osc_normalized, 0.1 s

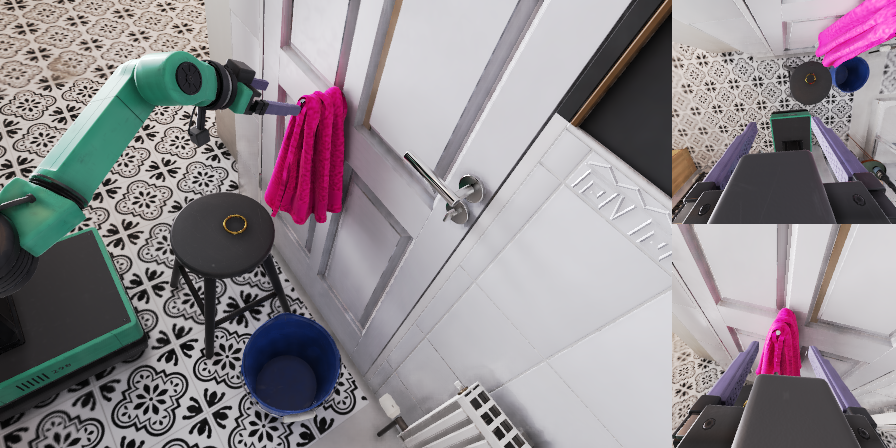R 595 -283 982, 83 20 -52, 23 -97 -2, 73. L 541 27 1084, 0 0 -100, 0 -100 0, 80. Camera 271 -812 1457, 44 42 -80, 82 -56 15

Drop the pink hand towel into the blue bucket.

[0.040, 0.020, -0.002, 0.003, -0.047, 0.008, -0.75, 0.000, 0.000, 0.000, 0.000, 0.000, 0.000, -1.00]
